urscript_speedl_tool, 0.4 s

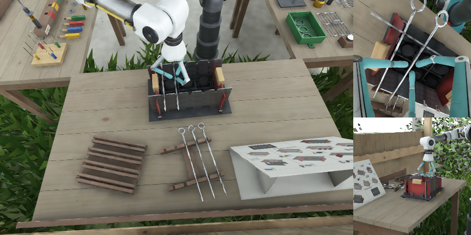R -27 591 468, 0 100 0, 100 0 9, 21, tips 0 -18 168, 15 9 167, -14 8 167. Base. Camera 697, -4 89 45, 100 4 0

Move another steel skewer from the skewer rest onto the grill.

speedl(in_tool([-0.003, 0.001, -0.075, 0.00, 0.00, 0.00]), a=5)
rq_move(222)
set_thumb([0.000, 0.002, 0.000])
set_index([0.000, 0.000, 0.000])
set_middle([-0.003, 0.003, 0.002])
set_base([0.000, 0.000, 0.000])
